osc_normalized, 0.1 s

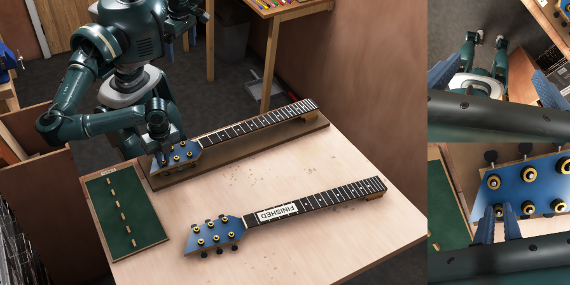R 407 -332 1033, 0 1 -100, 42 91 1, 14. L 284 -52 1245, 0 0 -100, 0 -100 0, 110. Base. Camera 1033 -986 2036, -38 58 -72, 83 56 0

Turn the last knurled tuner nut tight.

[0.000, 0.000, 0.000, 0.000, 0.000, -0.009, 0.83, 0.000, 0.000, 0.000, 0.000, 0.000, 0.000, -1.00, 0.000, 0.000, 0.000]
